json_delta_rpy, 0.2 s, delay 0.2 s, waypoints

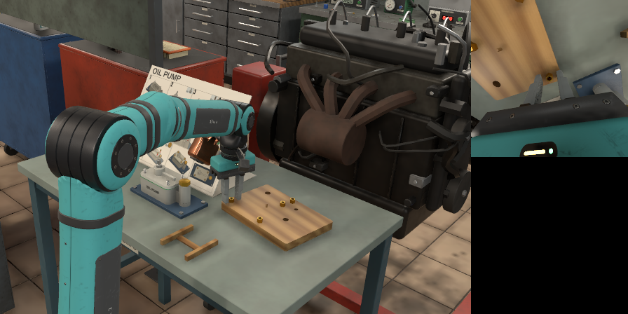R 635 218 879, 0 0 -100, -98 22 0, 29. Camera -257 -671 1583, 64 64 -42, 71 -70 4

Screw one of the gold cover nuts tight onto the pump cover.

{"arm": {"position": {"x": -0.2, "y": -0.1, "z": -0.4}, "grip": 0.00}}
